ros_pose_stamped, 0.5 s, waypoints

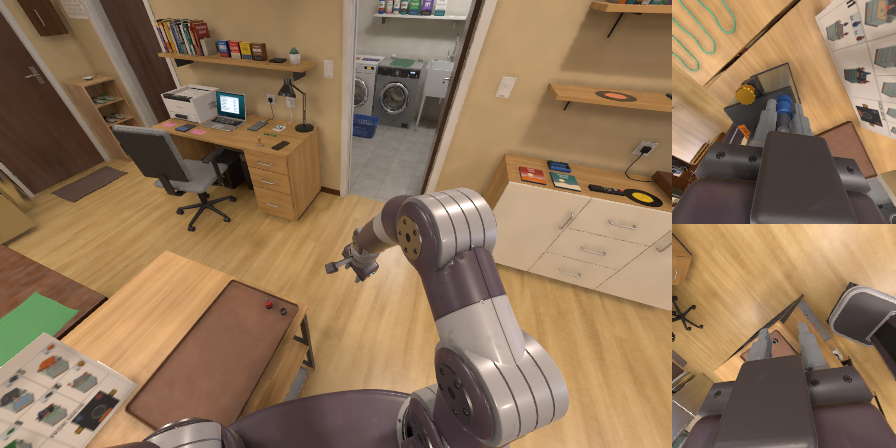R 461 -129 1058, 31 4 -95, -84 -46 -29, 40. L -37 658 976, 0 -1 -100, 97 23 0, 23. Base. Camera 22 -9 1687, 72 -10 -69, -14 -99 0
right_pose: {position: {x: 0.4606, y: -0.1295, z: 1.0580}, orientation: {x: -0.846, y: 0.510, z: -0.121, w: 0.098}}
right_gripper: {position: 0.0402}
left_pose: {position: {x: -0.0370, y: 0.6581, z: 0.9758}, orientation: {x: 0.619, y: 0.786, z: -0.003, w: 0.003}}
left_gripper: {position: 0.0234}
base: {forward: 0.0000, left: 0.0000, turn_left: 0.000}

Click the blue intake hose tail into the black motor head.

right_pose: {position: {x: 0.4608, y: -0.1308, z: 1.0578}, orientation: {x: -0.846, y: 0.510, z: -0.121, w: 0.098}}
left_pose: {position: {x: -0.0369, y: 0.6570, z: 0.9606}, orientation: {x: 0.619, y: 0.786, z: -0.003, w: 0.003}}
left_gripper: {position: 0.0004}
